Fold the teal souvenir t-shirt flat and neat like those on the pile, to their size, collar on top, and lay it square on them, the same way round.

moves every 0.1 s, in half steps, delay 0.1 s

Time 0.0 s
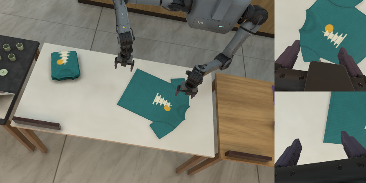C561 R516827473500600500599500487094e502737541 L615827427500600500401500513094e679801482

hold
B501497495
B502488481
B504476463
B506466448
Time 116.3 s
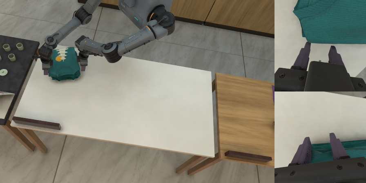C561 R377871487479598496480500598045e443798557 L441872500487599497480500598046e495765458

R510500502e513510505 L490500498
R512502502500500500509 L490500498
R512500502 L490502498
R510500502 L490502498
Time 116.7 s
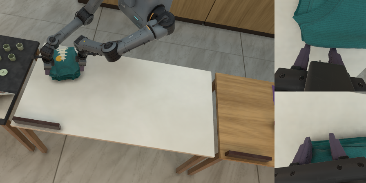C561 R379871487479598496480500598042e445801558 L438872500487599497480500598046e494765459

R510500502 L490500498
R512500502 L490498498500500500497
R512500502 L490500498
R511502504 L490500498
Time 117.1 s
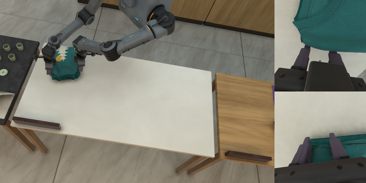C561 R381871488479598496480500598044e447802560 L436872499487599497480500598046e494765460

R514502503 L490500498500500500508
R514502503 L490500498
R512502502 L490500498
R509502504 L492500499
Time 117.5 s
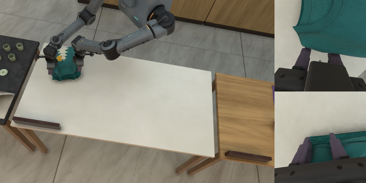C561 R384871488479598496480500598044e449804561 L434872499487599497480500598043e493765462

R509502504 L492502499
R510500502 L494502499
hold
hold
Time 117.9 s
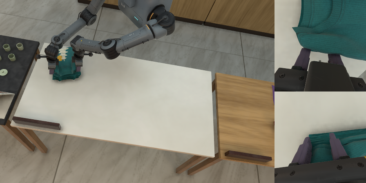C561 R386871489479598496480500598044e450805563 L432872499487599497480500598044e493765464

R498500500
hold
hold
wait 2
R496500499 L504500501
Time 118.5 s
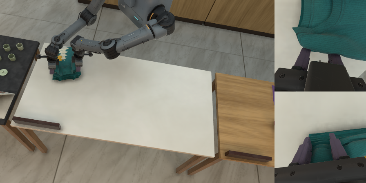C561 R386871489479598496480500598044e450805562 L432872498487599497480500598044e493765464

R490500498 L508498501
R486498497 L514498503
R482498497 L516498503
R482500497 L518498503
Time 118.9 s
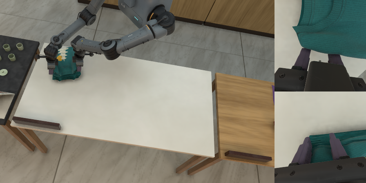C561 R384871488479598496480500598044e449804562 L434872499487599497480500598044e493765462

R480498496 L518498503e502494488
R480498496 L518498503
R482498497 L515498505
R487498495 L514500503
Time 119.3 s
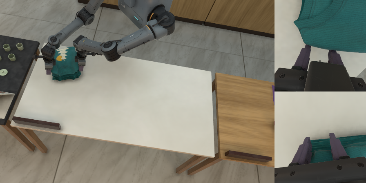C561 R380871488479598496480500598044e446801559 L438871499487599497480500598044e494764459

R488500498500500500503 L512498502500500500503
R492494499 L508494501
R496484499500500498506 L504486501500500500506
R498474500498500498500 L502474500
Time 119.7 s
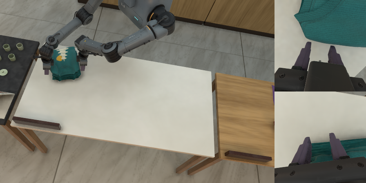C561 R377870487479598496480500598044e444799558 L440871500486599497480500598044e495764457

R498464500498500498511 L502464502500500498513
R498456502 L502454502
R497448504498500498506 L503448505500500498506e494468489
R497444504 L501444504e494464489
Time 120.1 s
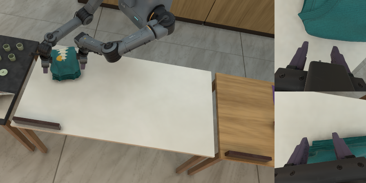C561 R377863487481598495480501598056e444800558 L441863501487599497480500598057e495760455

R499442506498500498506 L499444508500500498506e493468495
R501442508499500496500 L496442509e492472499
R502444511499500496507 L496442509500500498507e492468499
R502444511498500498500 L496444511
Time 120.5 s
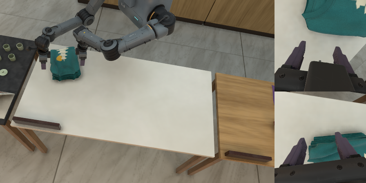C561 R377850489483598494480503598068e447801556 L441850502488599497480500598069e493753453

R504442513498500498506 L492444511501500496506
R505442517 L490444512
R505442517499500496506 L489444514500500498506
R507444518 L489444516e490458512
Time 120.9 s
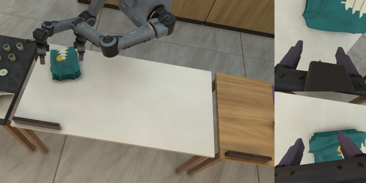C561 R377837492484598492480505598081e450802553 L439838504490599498480500598082e491746454

R507444518498500498505 L485446514500500498505e489444516
R507450520 L485452514e486452520
R507458518500500498500 L488460512e491470515
R506472511 L492472511e494476511
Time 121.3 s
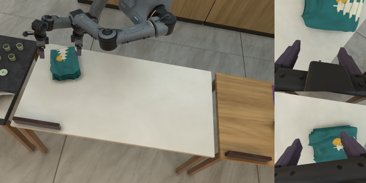C561 R379825496486599490480507598092e454801548 L436826508491600498480500598092e489736457

R503480507500500498500e501496496 L495480507e496478509
R501490504 L497490504500500498500e497486504
R502498502
hold
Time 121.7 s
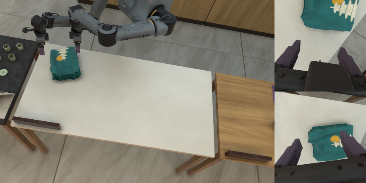C561 R380820498488599491480507598092e455800546 L435821509491600498480500598092e488732459

hold
L501502496
R500502500 L503504493500502502500
R500506500 L506504489500504502500
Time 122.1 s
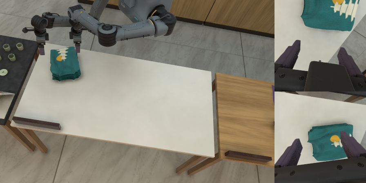C561 R380820498488599491480507598092e455800546 L435821509492600498480500598092e488732459

R500514500500500500494 L509506485500506500500
R502522498 L507508483500506500500
R505530497502500498487 L509508483500506502500
R507538495 L509506483500504502500
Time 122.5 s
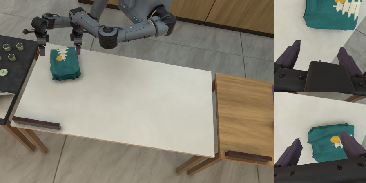C561 R380824498488599491480506598092e455801547 L437823506491600499484500599092e490732456

R509542494502500500486 L509506483500504502500
R512542492502500500500 L509508483500506502500
R514542488502500498492 L509508483500506500500
R517540487502500498500 L509506483500506500500
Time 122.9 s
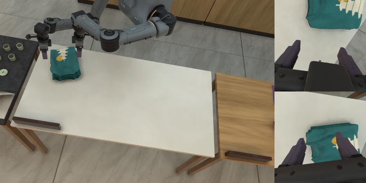C561 R383833496489599493480505598066e456803550 L439824502489599499488500599092e492733451

R517538487502500500492 L510508481500506502500
R517540487502500500500 L510508481500506502500
R517540487502500498493 L509508483
R517540487502500498500 L509506485500506502500
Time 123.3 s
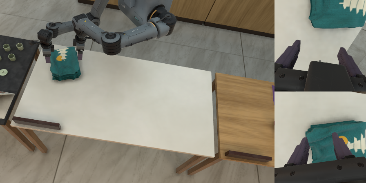C561 R386841493489599495480503598056e456805553 L441826498488599499492500600092e494734447

R514540488502500500492 L509506483500506502500
R514542490504500501500 L510506481500506500500
R510542492 L509508483502506500500
R507538493500500498500 L507508483502506502500
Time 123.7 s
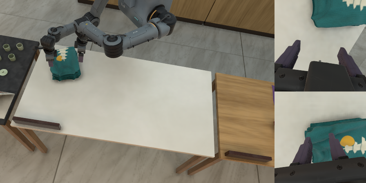C561 R389851490489599498480500598041e455806555 L443827494487599500497500600092e496734443

R505534497500500498500 L509506485500504502500
R502524498 L506504487
R500514498 L503504493500502500500
R500508500
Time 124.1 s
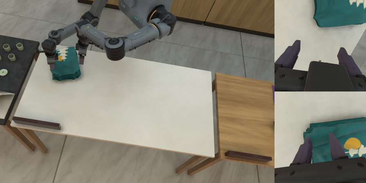C561 R390858490490599498480500598041e454805557 L444829491486599500500500600092e499735440

R500502500 L500500498
hold
hold
hold
R500504500
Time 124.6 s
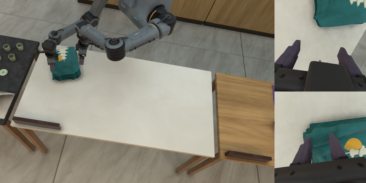C561 R390858490490599498480500598041e454806557 L445829491486599500500500600092e499735439

R500510500
R500512500
R502510500
R502510500
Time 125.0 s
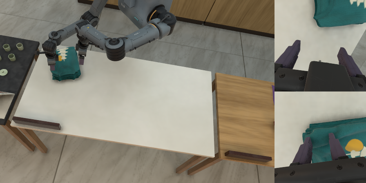C561 R390860490490599498480500598041e454805557 L445829491486599500500500600092e499735439

R500512502
R500512502
R500510500500500500497
R502512498
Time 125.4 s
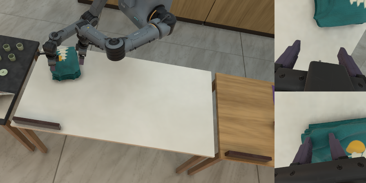C561 R391863490490599498480500598041e453806558 L445829491486599500500500600092e499735439

R500512500
R500510500500500500496
R502510500
R502510500500500500503
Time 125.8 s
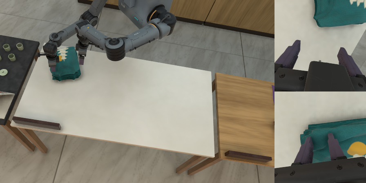C561 R391865490490599498480500598037e453805558 L445829491486599500500500600092e499735439

R500512500
R500512500
R502512500
R502512500
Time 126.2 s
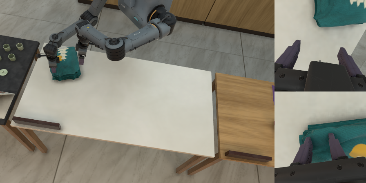C561 R391867490490599498480500598040e452805559 L445829491486599500500500600092e499735439

R500510500
R500508500
hold
hold
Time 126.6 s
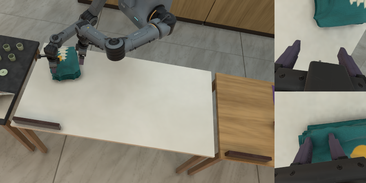C561 R391869490490599498480500598040e452805559 L444829491486599500500500600092e499735439

hold
R502496502
R500488502
R500476500500500502500
R498462500
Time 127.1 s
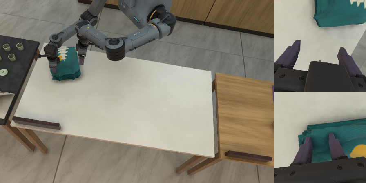C561 R391868490490599498480500598040e452805559 L445829491486599500500500600092e499735439

R498452502500500502500
R495446503500500502508
R495446505500500502500
R493448507500500502515
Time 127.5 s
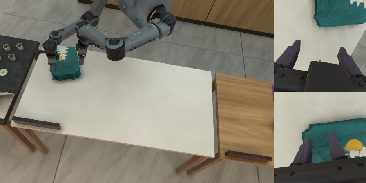C561 R390858490488599497480500598040e454806558 L445829491486599500500500600092e499735439

R491448506
R489450506500500502514
R486452508
R486454510502500502508
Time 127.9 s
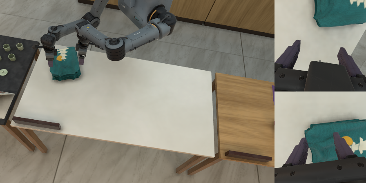C561 R388846492486599497480501598063e456806556 L445829491486599500500500600092e499735439

R484456511
R483458513500500502507
R481460513
R481464513500500502508e494494499
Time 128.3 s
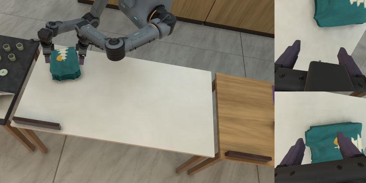C561 R385838494485599497480500598077e456804553 L445829491486599500500500600092e499735439

R481468513
R485474514500500502508
R488482508
R493490505
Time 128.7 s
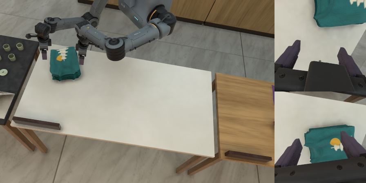C561 R381829497484599496480500598094e454803552 L445829491486599500500500600092e499735439

R495496503
hold
R500500500
hold
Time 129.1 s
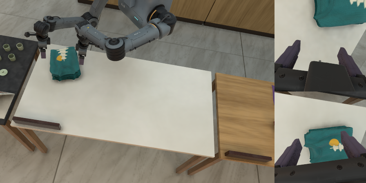C561 R380828498483599496480500598094e454803552 L445829491486599500500500600092e499735439

hold
hold
hold
hold
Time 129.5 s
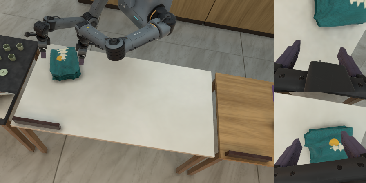C561 R380828498483599496480500598094e454803552 L445829491486599500500500600092e499735439

hold
hold
hold
hold
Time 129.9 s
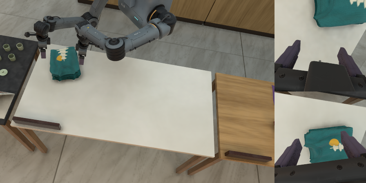C561 R380828498483599496480500598094e454803552 L445829491486599500500500600092e499735439

done
